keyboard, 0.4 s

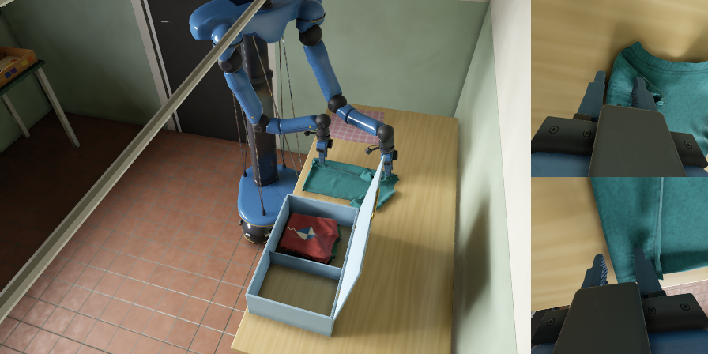R 204 1437 1580, 3 100 -6, -34 -5 -94, 39. L 513 1435 1460, 18 98 -12, -35 -5 -94, 39. Base. Camera 1469, -5 70 71, 100 7 0

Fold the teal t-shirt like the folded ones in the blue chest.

R> f17 L> a1 f18
